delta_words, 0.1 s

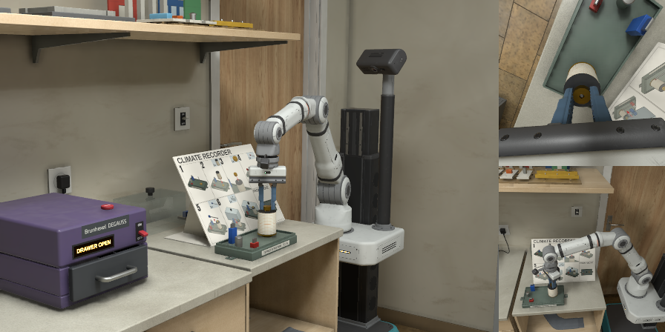R 56 434 1990, 0 100 0, -100 0 4, 23. Camera 555, 0 15 99, 100 0 0

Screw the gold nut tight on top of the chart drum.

R away 1 cw 1 open 12
